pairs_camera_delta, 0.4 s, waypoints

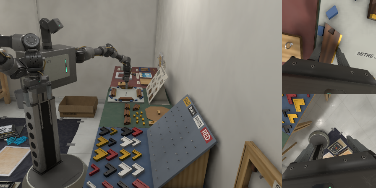R -511 31 1136, -5 93 37, -52 29 -80, 110. L -151 -73 2377, -4 93 37, 3 37 -93, 46. Base. Camera 1643, 5 -93 -37

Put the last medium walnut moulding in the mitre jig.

R: position x=+0 y=+0 z=+0 | L: position x=+0 y=+1 z=+1 rotation rx=+0.1 ry=+0.0 rz=+0.0 grip=+10 | base forward=+0 left=+0 turn_left=+0.0
